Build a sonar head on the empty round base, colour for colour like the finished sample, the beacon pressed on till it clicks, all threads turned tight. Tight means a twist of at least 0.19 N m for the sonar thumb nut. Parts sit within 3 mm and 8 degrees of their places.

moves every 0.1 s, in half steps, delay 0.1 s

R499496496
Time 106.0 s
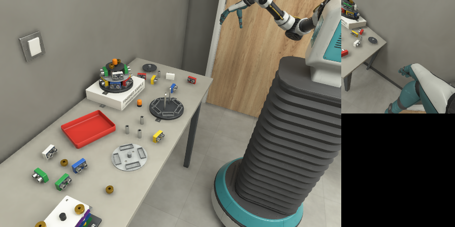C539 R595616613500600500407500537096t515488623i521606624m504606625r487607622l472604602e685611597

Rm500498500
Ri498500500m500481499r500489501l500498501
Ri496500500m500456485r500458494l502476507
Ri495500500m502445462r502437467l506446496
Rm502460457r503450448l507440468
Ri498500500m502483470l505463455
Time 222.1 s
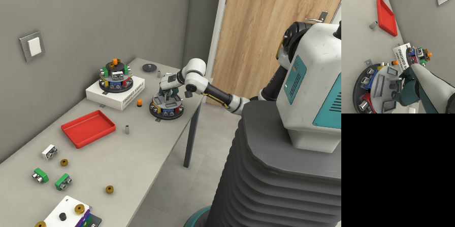C539 R508660486503591542400500507011t515528625i515566625m506543572r490540564l478540557e600647448

R460428456485480499500l501500501
R444440438477470499500l501500501
R432462426473464498500
R427484421470462497500l500499501
R425500420470462495500
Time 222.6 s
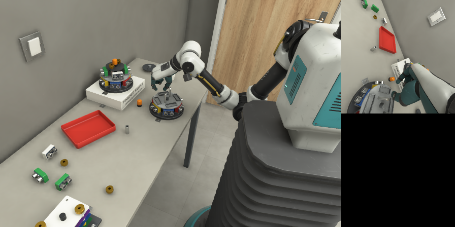C539 R497646474497596528401500487012t515528625i515566625m506544574r490540566l479540559e583644448

R425512420469462493500
R425524420471462491500
R428534423472464488500
R431544426474464488500
R439550435479470489500
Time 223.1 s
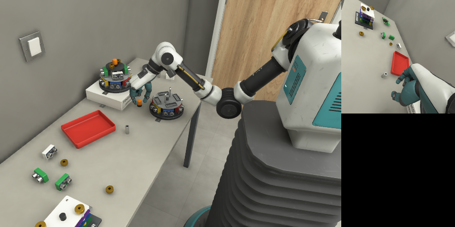C539 R478650452500600502411501455012t515528625i515566625m506544574r490540566l478539559e565637444

R455552449484478492500
R471550466488486495500
R485542481494492499500
R494530491498496500500
hold
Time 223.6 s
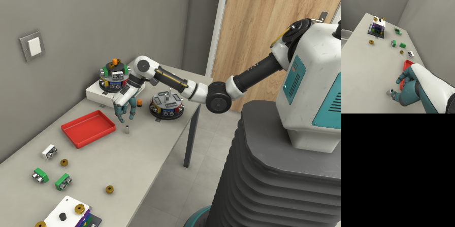C539 R467663440509599489421500438012t515528625i515566625m506544574r490540566l478539559e555630441

hold
hold
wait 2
R504498499
hold
R504496499
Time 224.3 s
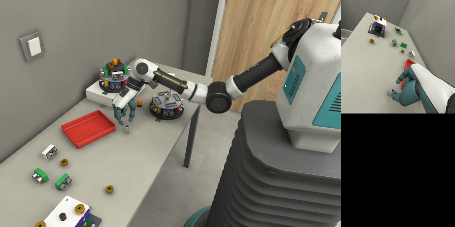C539 R467665440508599489422500438012t515528625i515566625m506544574r490540566l478539559e555630441

hold
hold
hold
R502508501t500496500i500504500
R501522504
R501532504
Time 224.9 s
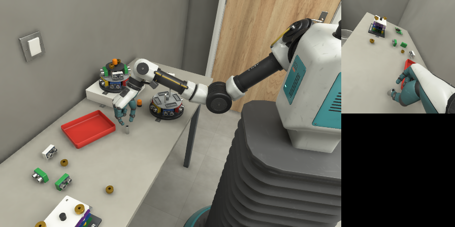C539 R467666441508599489422500438013t515527625i515567625m506544574r490540566l478539559e555630442

R500532502
R501526498
R501518498
R501508498
hold
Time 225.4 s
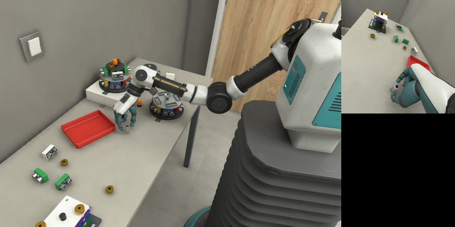C539 R467674441509599489422500438018t515524625i515569625m506544574r490540566l478539559e556630442

hold
hold
Rt500507500i500495500
hold
Rt500506500i500495500
Rt500505500i500495500
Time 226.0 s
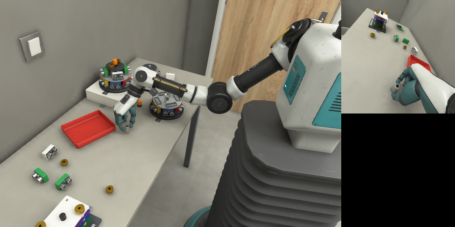C539 R467674441508599489421500438010t515530625i515565626m506544574r490540566l478539559e556630442

Rt500505500i500495500
Rt500505500i500494500
Rt500501499i500498499
Rt501505498i501494498m500500499
Rt501510497i501491497m500500497r500500497l501501498
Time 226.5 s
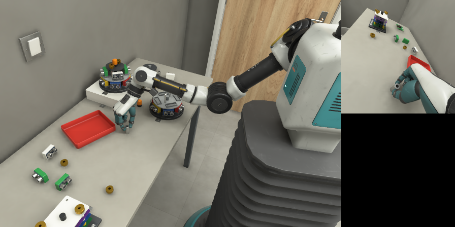C539 R467674441508599489422500438005t515533625i515561626m506544574r490540566l478539559e556630442

Rt502513496i502489496
R503486497i502490497m500500497r500500497l501500497
R504470499i502489497m500500497r500500497l500500498
R513454509t501507498i501493498m500500497l500500498
R527440524t500504499i500495498m500500497r500500497l500500498
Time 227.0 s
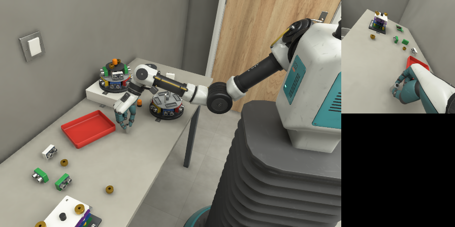C539 R467671442508599489422500438003t515535624i516560626m506544570r490540562l479539556e556631442

R545432542m500500497l500501498
R563426563r500501498
R576428574t501507498i501493498m500500498l500501499
R584434582t501508498i501492498m500500498r500501499l500501499
R587440586t501509498i501491498m500500498r500501498l500501498
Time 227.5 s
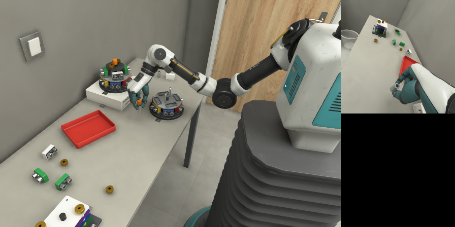C539 R481654456508599489421499438003t515534624i516560625m507544566r490541559l478541553e564633455

R587446586t501510497i501490497m500500498
R581456579t502511496i502489496
R570466569m500500499r499501499l500500499
R556480554r499501499
R537496534t501509498i501492498m500501499
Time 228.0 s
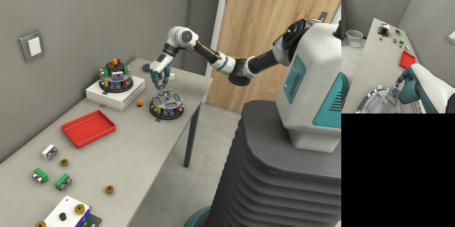C539 R502643478508599489422500438003t515534624i516560625m507545564r490542557l478542551e590623491

R521504518t500506499i500495499
R508504506t500505499i500496499m500500501r500500501l501500501
Rm500499503r500499502l501499502
hold
hold
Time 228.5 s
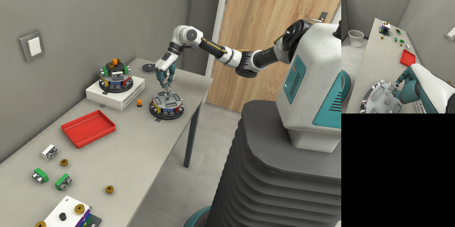C539 R505644481508599489422500438003t515534624i515561626m507544565r490542558l478541552e594620495

R502502500499502502500
R502508501497502503500
R502510501499500502500
R500508500
R500506498
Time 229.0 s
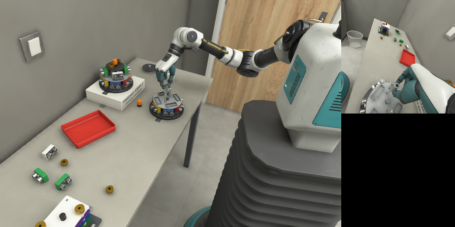C539 R505646481507599487421498439003t515534624i515561626m507544566r490542558l478541553e595620495

R501504498
R501502498
R501502498
hold
hold
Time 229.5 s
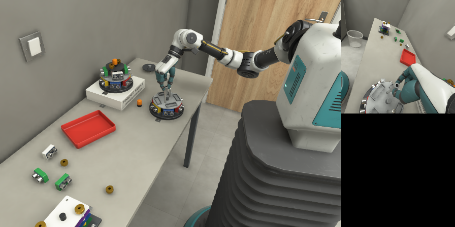C539 R505648481507599488421498438003t515534624i515561626m507544566r490542558l478541553e596621495

R500498498
hold
hold
hold
R501514498
R501534498
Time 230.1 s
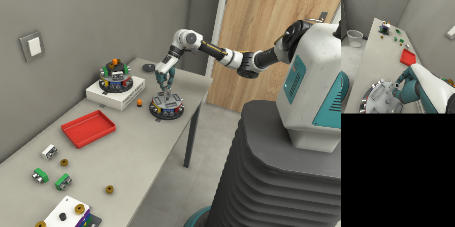C539 R505648481507599488421498438003t515534624i515561626m507544566r490542558l478541553e596621495

R501544498
R501540498
R501530498
R501520498
R500510498
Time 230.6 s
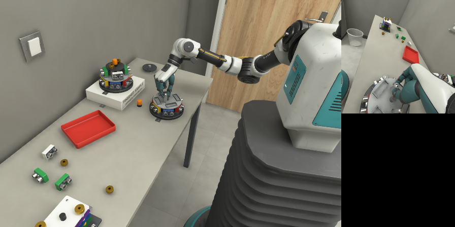C539 R505658481507599487421498438003t515534624i515561626m507544566r490542558l478541553e596625491

R500506498
hold
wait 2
Rt500502499i500497499
Rt500501500i500499500
Rt500498500i500502500
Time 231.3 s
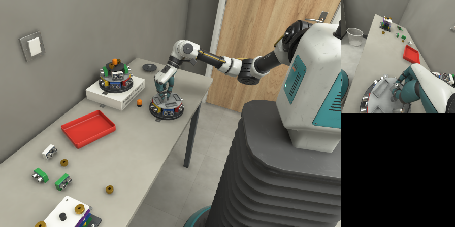C539 R505660481507599488421498438004t515534624i515561625m507544566r490542558l478541553e596626490

Rt500496500i500504500
Rt500495500i499505500
Ri499503500m500500501r500500501l500500501
Ri500501500m500498503r500500502l500498502
Rm500499504l501498503
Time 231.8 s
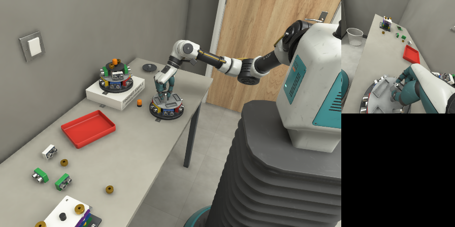C539 R505660482507599488421498438011t515529624i515566626m507544566r490542559l478541553e596626490

R501488498m500499504r500500502l501498503
R501472498m500499503r500500502l501500502
R499454506500506500500m500500502r500500502l500500502
R499440521500516500500m499500502r500500502
R496438544498530499500r500500502l500500502
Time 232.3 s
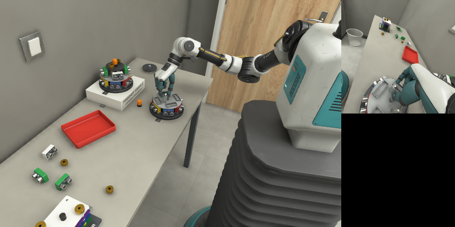C539 R505655482507599488420498440011t515528624i515566626m507542571r490541562l479539557e596624492

R494446567498546499500m500501502r500500502
R492460586495558497500
R492474595495562497500r500499501
R491484597496566499500r500499501
R491490599496568499500m500500501
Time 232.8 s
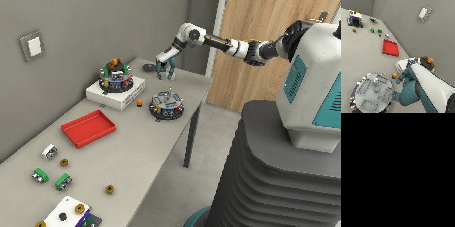C539 R503644500503598482403498476011t515528624i515566626m507543573r490541565l478538559e603609504

R492496595496566499500
R491502597496566501500r500500501
R491510597496566501500
R491516597496566501500
R492520595496566501500
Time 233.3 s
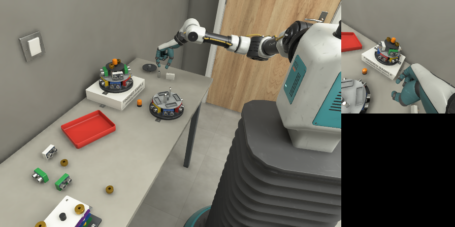C539 R500644526491597479407499535011t515528624i515566626m507543574r490540566l478539559e605606506

R492526595496566501500
R492534593499564502500
R492542586499562502500
R493550574499554502500
R493558557499544502500
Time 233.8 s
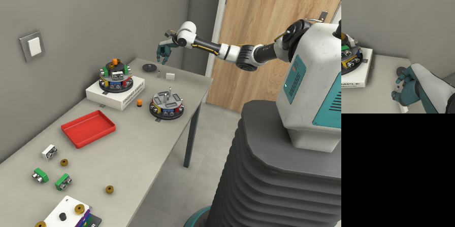C539 R497652551479596484441500580011t515528624i515566626m507543574r490540566l478539559e593615499

R496556536500530500500
R497548515502514500500
R500532502502506500500
R501514496
hold
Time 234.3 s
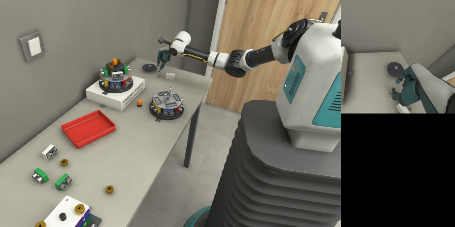C539 R496665561475596489461500592011t515528624i515566626m507543574r490540566l478539559e581619492

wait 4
R501494498
hold
hold
hold
R501506498t501495500i500504500
R502518500
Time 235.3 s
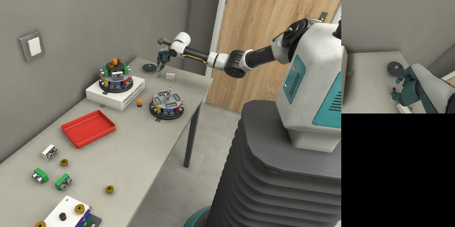C539 R496665561475596489461500592011t515528624i515566626m507543574r490540566l478539559e581619492

R502528500t500496500
R502530500
R501526498
R501518496
R501506498
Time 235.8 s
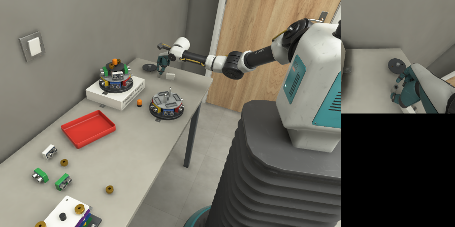C539 R496673561475596489461501592018t515524624i515570626m507543574r490540566l478539559e578620490

R503500497
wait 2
R501494498
hold
Rt500506500i500494500
hold
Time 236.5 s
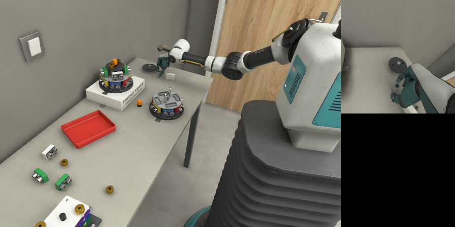C539 R496674561475596489461500592018t515524624i515570626m507543574r490540566l478539559e578620489

Rt500506500i500494500
Rt500505500i500494500
Rt500504500i500494500
Rt500504500i501494500
Rt500505500i501493500
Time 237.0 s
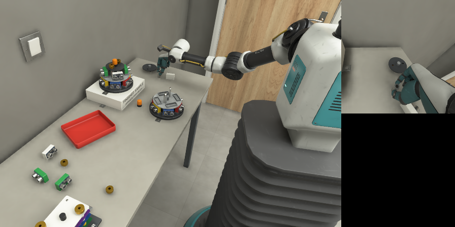C539 R496674561475596489461500592005t515532625i515561626m507543574r490540566l478539559e578620489

Rt500504499i501495499
Rt501508497i501492496m500500498r500500498l501501499
Rt501512496i502488495m500500497r500500497l501501497
R501492498t501512496m500500497r500500497
R503478495500498502500t501512496m500500497r500500497l501500497
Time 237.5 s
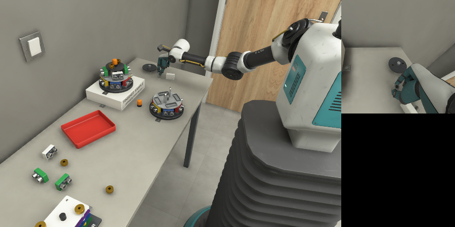C539 R496674561475596489461500592003t515533624i516558625m507543573r490541564l479539558e578620489

R504462491500494502500m500500497r500500497
R506448476500482500500m500500497r500500497l500500498
R510440458500468500500
R514432439500452500500i502488496m500500497r500501497l500500498
R516434424500442500500
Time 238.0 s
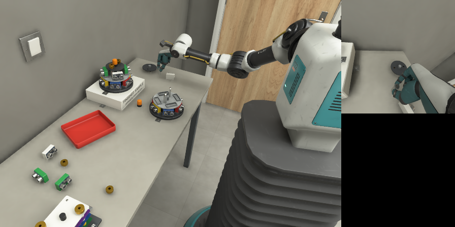C539 R497665557476596486450500587002t515534624i516558626m507544568r490540560l479539554e586620493

R516436414500434500500t502511497m500500497r500501497l500501498
R517442411498430500500
R517448409498430499500m500501497r500501498
R517452409498430499500
R515454408498430500500i501488496r499501499l500501499
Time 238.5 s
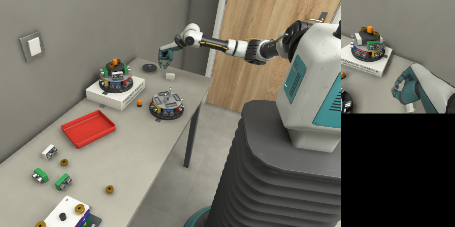C539 R501651536487596476411500547003t515534624i517558626m507544564r490542557l478540552e604608505

R515456410498428500500
R517462409498428500500
R517466407498428500500
R516472405500430500500
R515480408500430500500
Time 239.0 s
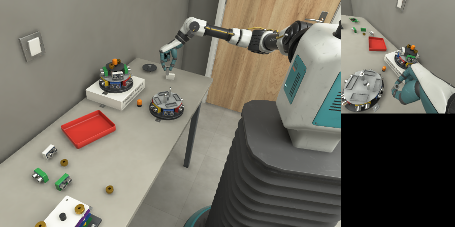C539 R506641513504596473401500486003t515533624i516558626m507545563r490542556l478541551e605600510

R513490419498438500500
R511502434498450500500
R508516455500466500500
R504524474500480500500
R503518489
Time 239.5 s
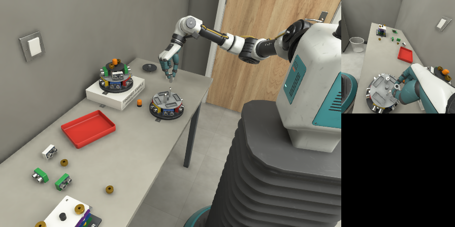C539 R510641494516596478419500441003t516533624i516558626m507545563r490542556l478541551e597609504

R501506496
hold
hold
hold
R501504498499500502500
R501510498499500504500
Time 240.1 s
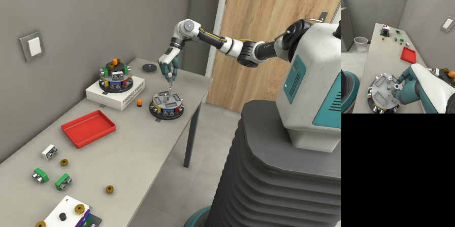C539 R510644493517596478421500438003t516533624i516558626m507545563r490542556l478541551e596611502

R501510498
R501506498
R501504498
R501504498
R500504498
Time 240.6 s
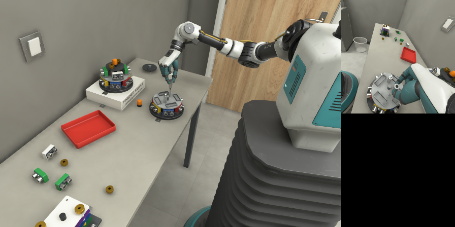C539 R510647493515596478421498438003t516533624i516558626m507545563r490542556l478541551e597612502

R500504498
hold
hold
hold
R501514498
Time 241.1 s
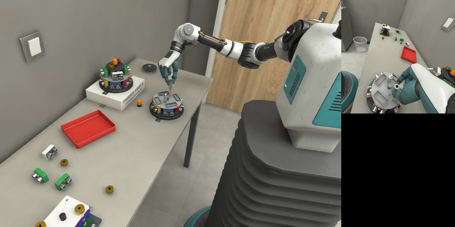C539 R510648493515596478421498438003t516533624i516558626m507545563r490542556l478541551e597613501

R501534498
R501544498
R501540498
R501530498
R501518498
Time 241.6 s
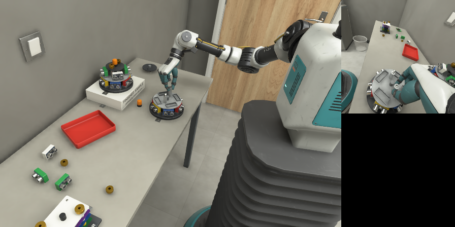C539 R510657493515596478421498438003t515533624i516558626m507545563r490542556l478541551e596617498

R501510498
R501506498
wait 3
Rt501506498i501494498
Rt501500500i500499500
Rt500498500i500502500
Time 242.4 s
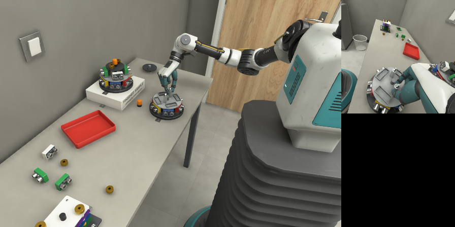C539 R510660493515596478421498438003t515533624i516558626m507545563r490542556l478541551e596618497

Rt500496500i500504500
Rt500490500i499512499m500500502r500499502l500499501
Rt500479500i499523499m500497504r501497503l501498505
Rt500480500i500522500m500499507r500498506l501498505
Ri500514500m500500506r500499504l501498504
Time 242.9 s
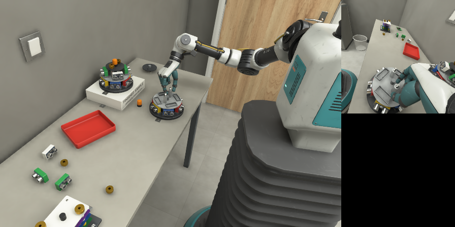C539 R510660493515596478421498438028t515517625i515577625m507543566r490540559l478540554e596618497

Rm499501506r500500503l500500504
Rm499500504r500500502
Rr500500502l500501503
Rm500500501r500500502
Rr500500502l501500501
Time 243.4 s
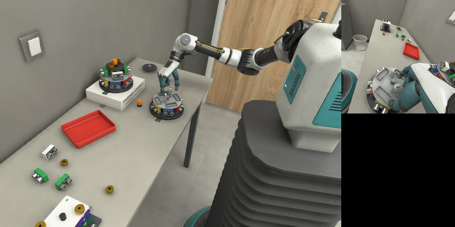C539 R510660493515596478421498438042t515508624i515586625m506543574r490540564l478539559e596618497

R500496498r500500502
R500488498500502502500m500500501
R499472496503504503500
R499462502510514506500
R495464512519528510500
R494474534528542514500
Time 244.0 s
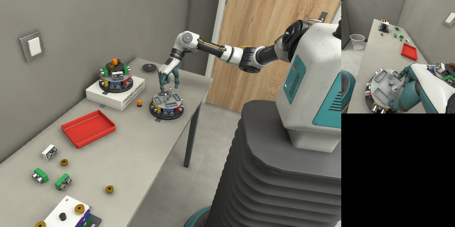C539 R509655494512597480419498442042t515508624i515586625m506543574r490540566l479539560e599616499

R495486563535548516500
R500496591536548514500
R504504608533546510500
R507510620531540507500
R510516623528536504500
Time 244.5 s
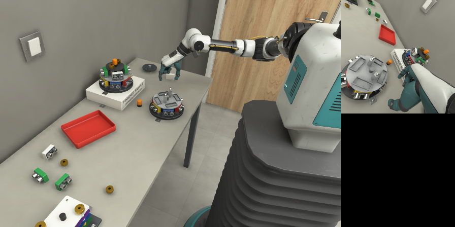C539 R508653513498600507402499478042t515508624i515586625m506543574r490540566l479539560e612606506

R510522627527532500500
R512526627524530498500
R512530616520526499500
R512534598516520498500
R509536572512514497500
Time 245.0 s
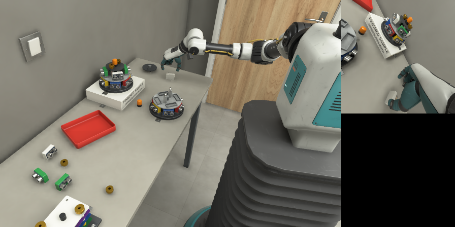C539 R510659546501596528400500506042t515508624i515586625m506543574r490540566l479539560e609610504

R507538544510508498500
R504528517506504499500
R502514501
hold
R501498498
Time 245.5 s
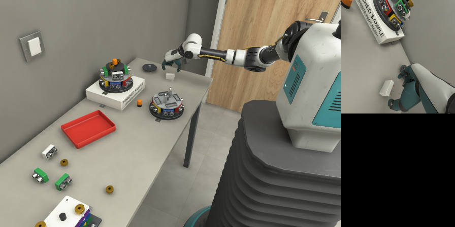C539 R512667557505594534401500513042t515508624i515586625m506543575r490540566l479539560e603616500

hold
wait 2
R500506502
R499518504500502500500
R499530502
R498532499
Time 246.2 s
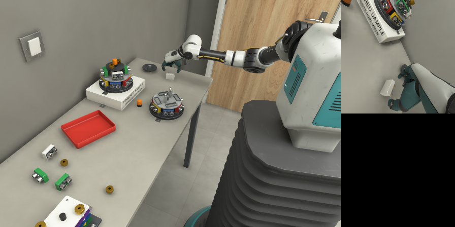C539 R512670558505594533401500513042t515508624i515586625m506543575r490540566l479539560e601618498

R500526498
R501520496
R501508498
hold
hold
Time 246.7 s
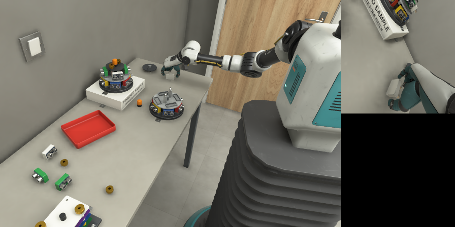C539 R511676558505594534401500513042t515508624i515586625m506543574r490540566l479539560e599621496

hold
Rt500505500i500495500
hold
Rt500505500i500495500
Rt500504500i500495500
Ri500495500
Rt500503500i500495500
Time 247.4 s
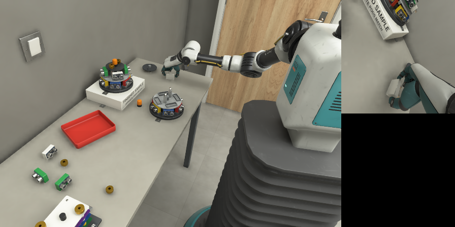C539 R511676558505594533401500513033t515514624i515579625m506543575r490540566l479539560e599621496

Rt500504500i500495500
Rt500499500i500499500
Rt500504499i500496499m500500499l500500499
Rt501509499i501491499m500500497r500501498l500500497
Rt501512499i501489498r500500497
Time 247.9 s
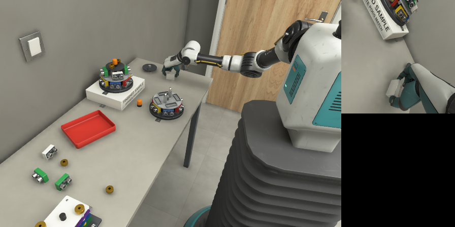C539 R511676558505594533401500513029t515515624i515575625m506543574r490540566l479539559e599621496

Rm500500497r500500497l501500497
R501488496t500512499i501488498m500500497r500500497l501501498
R501474496m500500497r500500497l501501498
R500460484500496502500m500500497r500500497l500500498
R498450466500492502500m500500497r500500497l500500498
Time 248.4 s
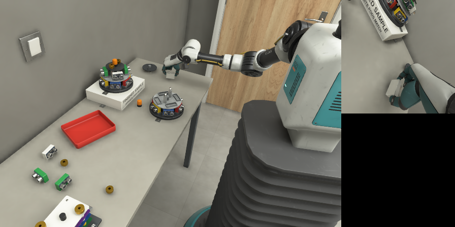C539 R511672557504594534401500513028t515516625i515574625m506543568r490540561l479540555e601619497

R494446442500486500500
R491446420500480498500m500500497r500501497l500501498
R488452402500476500500
R487460390500474500500
R487466386500472500500m500501498r500501499l500501499
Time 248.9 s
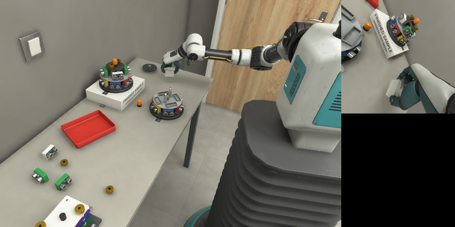C539 R509661539499594535400500497028t515516625i515574625m506543565r490541557l478541552e609615501

R483470381498470499500
R484476384498472499500
R485480386498472500500m500501499r499502499
R486488399500476500500
R488494410500478500500
